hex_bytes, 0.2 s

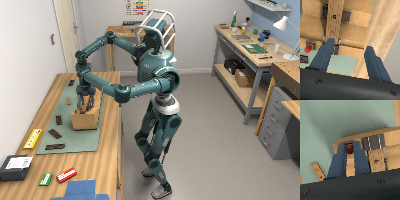R -512 875 1721, -2 95 30, 100 -1 8, 13. L -397 846 1290, -1 100 1, 100 1 6, 52. Base. Camera 1047, 0 54 84, 100 0 0

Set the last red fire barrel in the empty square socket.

7F27FD82B800800800EC8800800800800800800867800800800
